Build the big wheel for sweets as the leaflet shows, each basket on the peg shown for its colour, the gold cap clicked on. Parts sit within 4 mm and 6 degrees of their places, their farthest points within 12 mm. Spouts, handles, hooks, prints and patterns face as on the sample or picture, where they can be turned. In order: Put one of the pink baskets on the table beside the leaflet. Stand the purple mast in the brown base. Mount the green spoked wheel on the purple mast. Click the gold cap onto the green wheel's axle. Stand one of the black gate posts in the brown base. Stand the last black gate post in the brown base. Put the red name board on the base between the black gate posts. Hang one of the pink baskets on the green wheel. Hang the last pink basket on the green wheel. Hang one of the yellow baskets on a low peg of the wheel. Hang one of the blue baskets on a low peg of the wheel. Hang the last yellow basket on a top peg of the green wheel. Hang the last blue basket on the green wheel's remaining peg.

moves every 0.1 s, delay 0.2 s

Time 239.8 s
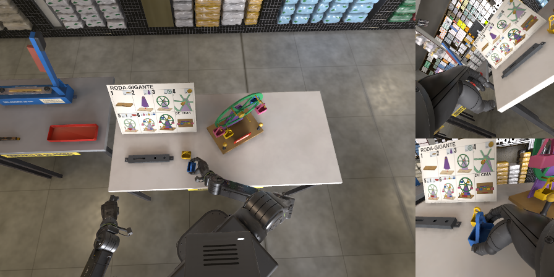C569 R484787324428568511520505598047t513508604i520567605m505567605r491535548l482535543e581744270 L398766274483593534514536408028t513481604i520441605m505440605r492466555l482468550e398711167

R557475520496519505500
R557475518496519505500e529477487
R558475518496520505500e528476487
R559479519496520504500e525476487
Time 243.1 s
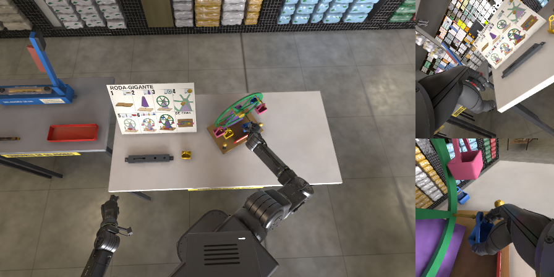C569 R556790381452567556587530539047t513508604i520567605m505567605r491536547l482535543e591733283 L399766274482593533514536408028t513481604i520441605m505440605r492466555l482468550e398710167

R494498511t500513499
R494498511500500499500
R497499508502498495500
R501500505505496490500
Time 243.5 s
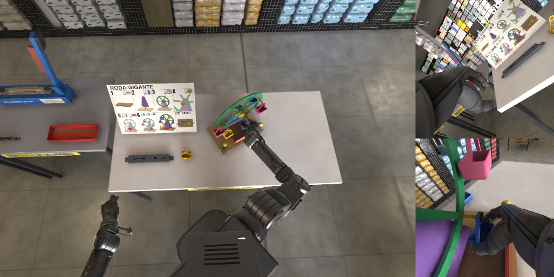C569 R554790384452567556587529539047t513508604i520567605m505567605r491536547l482535543e589734286 L399766274482593533514536408028t513481604i520441605m505440605r492466555l482468550e398710167

R503500503507495487500e497502501
R505500502508495485500
R505500502508494484500
R505501501508494485500
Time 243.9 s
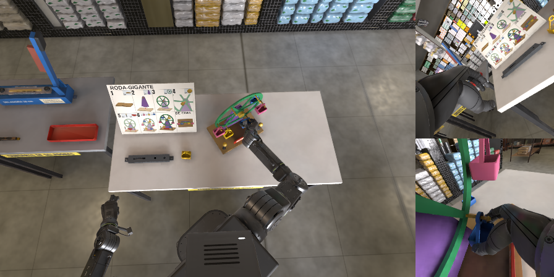C569 R555790386458569559588515545047t512508604i520567605m505567605r491536547l482535543e588734287 L399766274482593533514536408028t513481604i520441605m505440605r492466555l482468550e398710167

R503500501506496490500
R502499500503498495500
R501499499
hold
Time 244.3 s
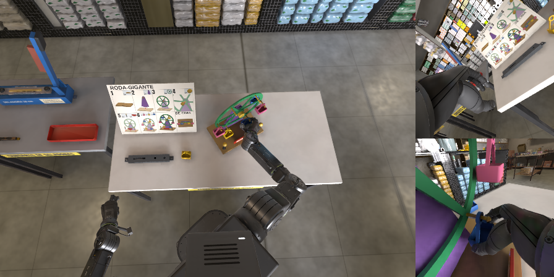C569 R556790387464570562586499550047t512508604i520567605m505567605r491536547l482535543e587736286 L399766274482593533514536408028t513481604i520441605m505440605r492466555l482468550e398710167

hold
Rt500507500i500497500m500497500
Rt500501500i500499500m500499500
Rt500499500i500501500m500501500
Rt500499500i500502500m500502500
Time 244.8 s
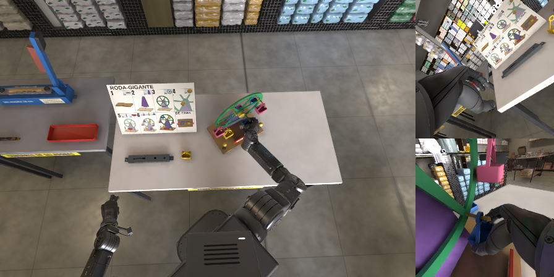C569 R557790387465570562586499550047t512508605i520567605m505568606r491536547l482535543e587736286 L399766274482593533514536408028t513481604i520441605m505440605r492466555l482468550e398710167

Rt500498500i500503500m500503500
Rt500497500i500503500m500503500
Ri500504500m500504500r500499501l500500501
Rt501500500r500498503l501498502
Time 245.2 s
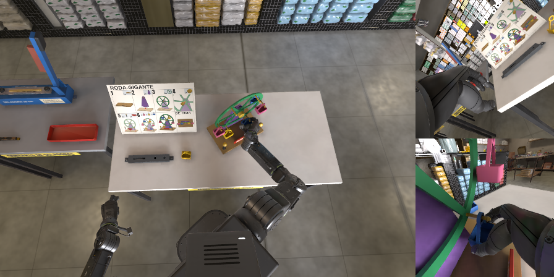C569 R557790387465570562586499550052t512505604i520570605m506570606r491536547l482535543e587736286 L399766274482593533514536408028t513481604i520441605m505440605r492466555l482468550e398710167

Rt500501500r500499505l500499503
Rl501498504
Rt500501500r500500502l500499505
Rr500500502
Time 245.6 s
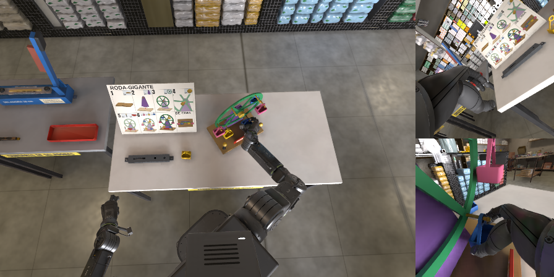C569 R557790387465570562586499550056t512504604i520573605m506573606r492534551l482533545e587736286 L399766274482593533514536408028t513481604i520441605m505440605r492466555l482468550e398710167

hold
Rr500500502
R501498498r500500502
R505491492
R509482484
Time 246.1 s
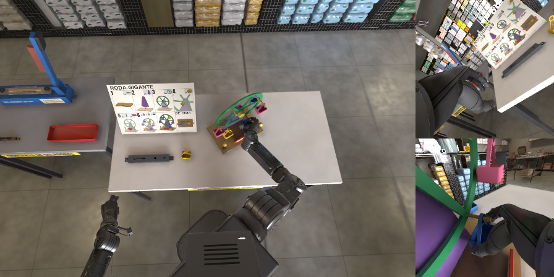C569 R557790387465570562586499550056t512505604i520573605m506573606r492534554l482532549e587736286 L399766274482593533514536408028t513481604i520441605m505440605r492466555l482468550e398710167

R512474477r500500501e526483484
R513471471500499500500e530479480
R512472461498496500500e535473473
R511476450496492501500e537468466
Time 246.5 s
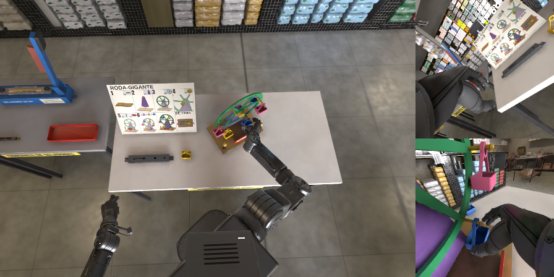C569 R560784382465570562586499550056t512505604i520573605m506573606r492534555l482532550e594731281 L399766274482593533514536408028t513481604i520441605m505440605r492466555l482468550e398710167

R512480442494488501500
R513484437493486501500e531465448
R514487436492485501500e522470440
R515489437491486500500e513476436
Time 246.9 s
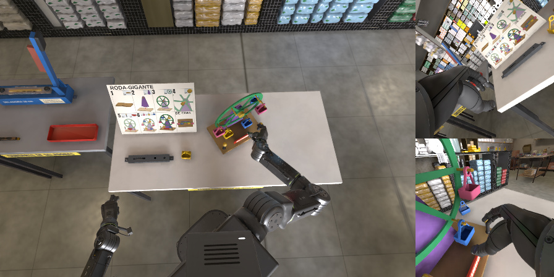C569 R564777365459573554581502558056t512505604i520573605m506573606r492534555l482532550e607719268 L399766274482593533514536408028t513481604i520441605m505440605r492466555l482468550e398711167

R515494445492489500500e504483441
R513498456494492500500e498489450
R509501472
hold
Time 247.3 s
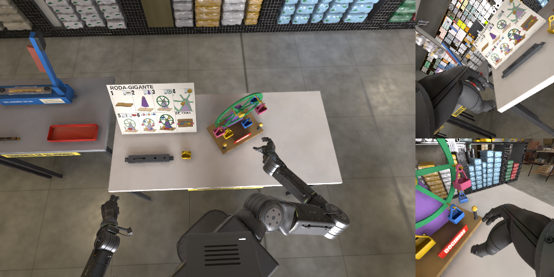C569 R568774344452578540572509569056t512505604i520573605m506574606r492534555l482532550e610713248 L399766274482593534514536408028t513481604i520441605m505440605r492466555l482468550e398711167

hold
hold
hold
hold
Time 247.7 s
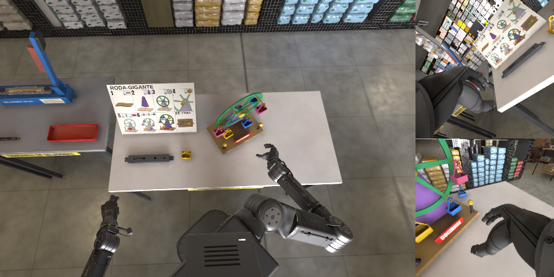C569 R570774339450578537570510571056t512505604i520573605m506574606r492534555l482532550e609712244 L399766274482593533514536408028t513481604i520441605m505440605r492466555l482468550e398710167

B500498500
B500492500
B499483500
B498473500
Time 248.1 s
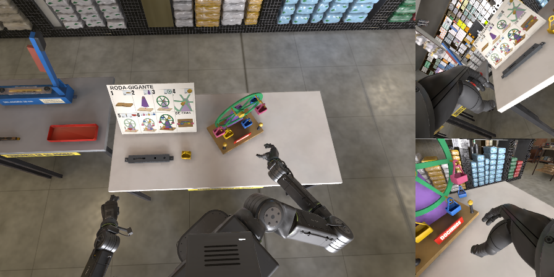C569 R571774340451578537570510571056t512505604i520573605m506574606r492534555l482532550e610712245 L399766275483593534514536408028t513481604i520441605m505440605r492466555l482468550e399710168

B498465500
B498458500
B497451500
B497445500
